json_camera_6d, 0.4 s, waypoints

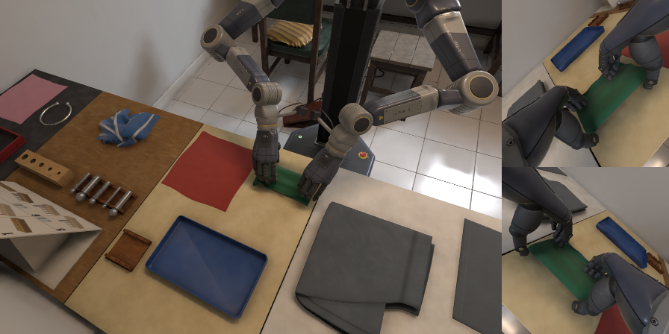R 76 7 951, 19 60 77, -21 80 -57, 63, tips 15 8 125, 21 86 125, 4 86 125, -12 87 122, -28 88 109. L 182 48 910, 1 53 85, 69 -62 38, 62, tips 15 -8 125, 21 -85 125, 4 -86 125, -13 -87 122, -28 -88 109. Base. Camera 800, -9 -58 -81
{"right": {"position": [0.076, 0.007, 0.951], "rotation": [0.958, 0.054, -0.282, -0.212, 0.796, -0.566], "gripper": 0.063, "thumb": [0.015, 0.008, 0.125], "index": [0.021, 0.086, 0.125], "middle": [0.004, 0.086, 0.125], "ring": [-0.012, 0.087, 0.122], "little": [-0.028, 0.088, 0.109]}, "left": {"position": [0.182, 0.048, 0.910], "rotation": [-0.722, -0.581, 0.376, 0.692, -0.616, 0.377], "gripper": 0.062, "thumb": [0.015, -0.008, 0.125], "index": [0.021, -0.085, 0.125], "middle": [0.004, -0.086, 0.125], "ring": [-0.013, -0.087, 0.122], "little": [-0.028, -0.088, 0.109]}, "base": [0.000, 0.000, 0.000]}

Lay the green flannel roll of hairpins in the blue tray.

{"right": {"position": [0.077, 0.012, 0.958], "rotation": [0.958, 0.053, -0.281, -0.210, 0.797, -0.567], "gripper": 0.053, "thumb": [0.015, 0.012, 0.124], "index": [0.021, 0.078, 0.125], "middle": [0.004, 0.079, 0.125], "ring": [-0.012, 0.080, 0.122], "little": [-0.027, 0.082, 0.109]}, "left": {"position": [0.183, 0.053, 0.916], "rotation": [-0.724, -0.580, 0.375, 0.690, -0.617, 0.379], "gripper": 0.050, "thumb": [0.015, -0.014, 0.124], "index": [0.021, -0.077, 0.125], "middle": [0.004, -0.079, 0.125], "ring": [-0.012, -0.080, 0.122], "little": [-0.028, -0.080, 0.109]}, "base": [0.000, 0.000, 0.000]}
